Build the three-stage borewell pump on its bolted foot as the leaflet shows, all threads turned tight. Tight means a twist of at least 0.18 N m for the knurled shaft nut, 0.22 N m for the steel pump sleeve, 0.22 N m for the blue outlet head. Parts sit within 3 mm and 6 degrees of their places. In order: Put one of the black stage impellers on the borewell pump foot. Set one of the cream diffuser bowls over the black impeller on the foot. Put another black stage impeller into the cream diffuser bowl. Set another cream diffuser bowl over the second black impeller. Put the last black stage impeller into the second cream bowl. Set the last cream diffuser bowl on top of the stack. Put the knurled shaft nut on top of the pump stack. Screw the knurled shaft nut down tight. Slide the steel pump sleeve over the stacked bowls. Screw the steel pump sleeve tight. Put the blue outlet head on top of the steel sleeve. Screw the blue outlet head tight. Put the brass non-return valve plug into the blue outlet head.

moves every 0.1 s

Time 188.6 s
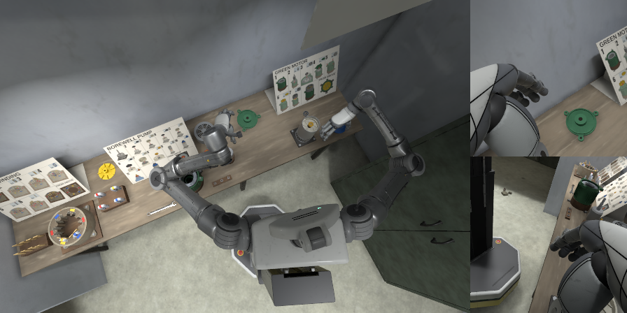C574 R621794362510596474406500465103t508483629i525620631m506620631r489621627e677758310 L491757356535594506516500401104t508515630i525383632m507383633r488382628e416769300

R485501510505471502500e478479531 L449488484501498493500e478513458
R482501513505467503500e473476534 L440494480502497486500e457502423
R481501513505466503500e471475533 L439502477504495478500e468520411
R481501513505466504500e470475530 L454515483505494476500e496545428
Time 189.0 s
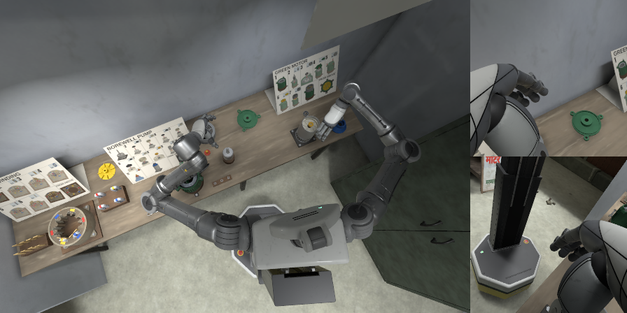C574 R615796367515598486430500428103t508483629i525620631m506620631r489621627e668748322 L469754349552585511520500402104t508515630i525383632m507383633r488382628e405776274

R484502515504465505500e469475528 L477529496505495479500e519557454
R486503517503465506500e468475526 L504540511504495485500e531555478
R486504517503466506500e468476523 L524546521502496491500e536549495
R486503515502466506500e467475521 L532547524502496494500
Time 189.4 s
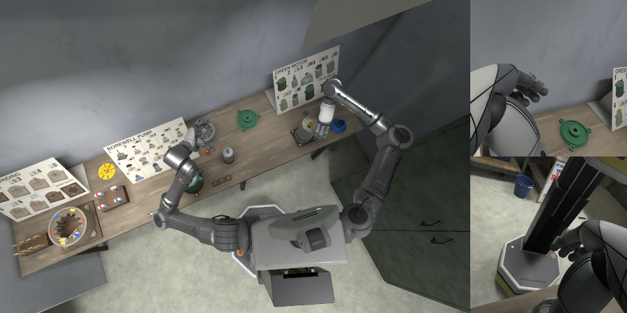C574 R608797375511599497474500404103t508483629i525620631m506620631r489621627e656738333 L467768353569570519526500403104t508515630i525383632m507383633r488382628e414798261

R485502514501466506500e466476520 L532544522502496495500
R485501513501467505500e467477516 L526536517502497495500
R486501513501469505500e467478515 L519525512501498497500
R489502510500475504500e471482512 L512515507
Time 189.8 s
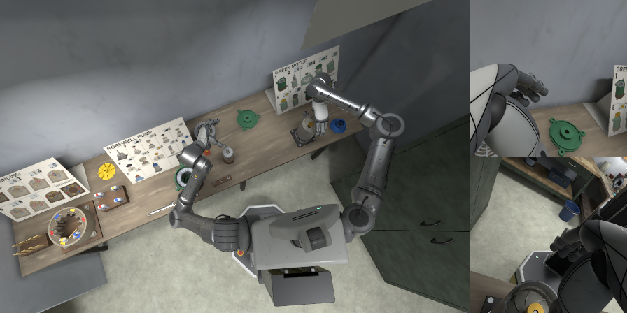C574 R602799381503600501521500402103t508483629i525620631m506620631r489621627e643728340 L478783361573565523530500405104t508515630i525383632m507383633r488382628e427810261

R492500508499482503500e476484508 L506505503500499499500
R496500504500490502500e485490505
hold
hold
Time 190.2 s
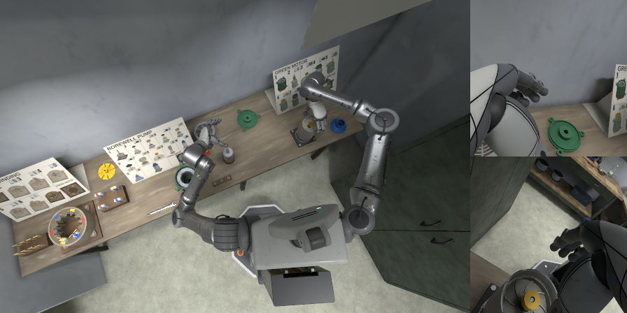C574 R599799384500600500537500407103t508483629i525620631m506620631r489621627e638723342 L479785362573564523531500405104t508515630i525383632m507383633r488382628e429812261

L502499498
R501499499500500500500
hold
hold
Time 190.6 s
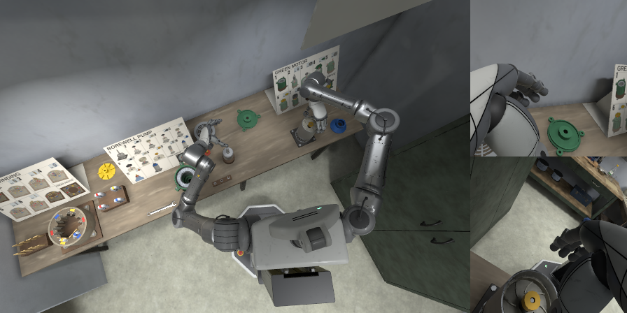C574 R600799384500600500537500407103t508483629i525620631m506620631r489621627e638723342 L479785361573564523531500405104t508515630i525383632m507383633r488382628e429812261

L502500500
hold
hold
hold
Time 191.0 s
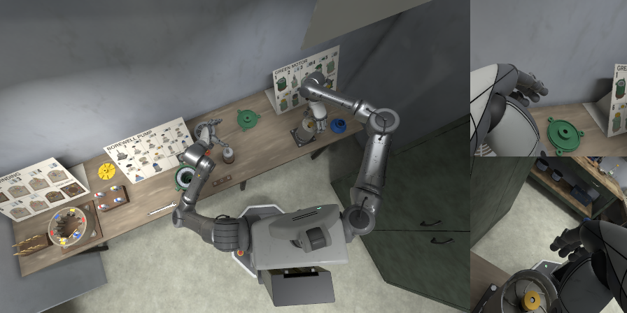C574 R600799384500600500537500407103t508483629i525620631m506620631r489621627e638723342 L479785362573564523531499405104t508515630i525383632m507383633r488382628e429812261

R500508498t500502501i500498501m500498501r500498501
R500517499t500503501m500499500
R501523499t500511503i500493502m500496501
R501523499t500500501i500499500m501500500
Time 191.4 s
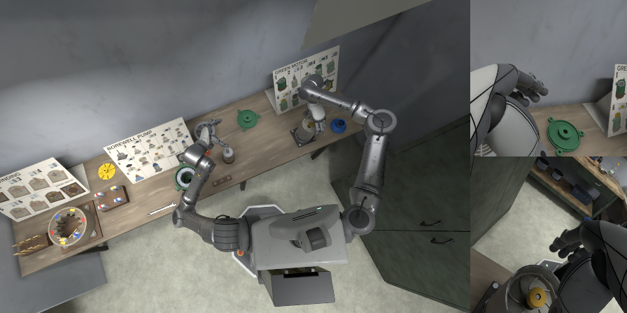C574 R600805384500600500537500407103t508487630i525617632m506618632r489619628e637727342 L479785362573564523531500405104t508515630i525383632m507383633r488382628e429812261

R500520498t499506501i500496501m500498500
R500515499t499512502i500494502m500496501
R501512499t500498499i500504499m500501500
R501511499t499502501i500502500m500500501
